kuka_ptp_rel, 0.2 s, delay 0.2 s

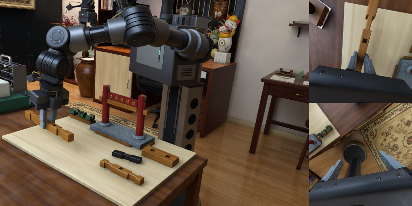R joints 170 22 -143 131 -36 47 -172, 358 -220 1096, 1 0 -100, -1 -100 0, 110. L joints 104 15 -124 62 -56 30 -113, 674 184 847, 5 -19 -98, -97 -23 -1, 19. Torso joints 626. Camera 922 1043 1209, -60 -74 -30, -79 61 9

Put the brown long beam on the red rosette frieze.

R: PTP_REL {A1 0.00, A2 0.09, A3 -0.05, A4 0.13, A5 0.00, A6 -0.14, A7 -0.01}
L: PTP_REL {A1 4.37, A2 4.33, A3 1.76, A4 10.36, A5 -1.88, A6 -1.61, A7 5.30}
L: GRIP(0.0)
